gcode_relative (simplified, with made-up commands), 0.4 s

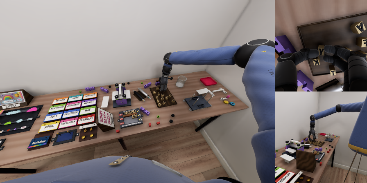R 860 -121 29, 0 0 -100, -99 -17 0, 12, tips 0 -18 159, 15 17 160, -15 17 161. Base. Camera 136 9 754, 66 12 -75, 18 -98 0

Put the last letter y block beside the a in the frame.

G91 G1 X0.0 Y0.0 Z0.0 A0.0 B0.0 C0.0 S0.0
M100 (thumb) 0.0 -0.5 -1.8
M100 (index) 0.0 0.0 -1.0
M100 (middle) 0.0 -0.5 -1.8
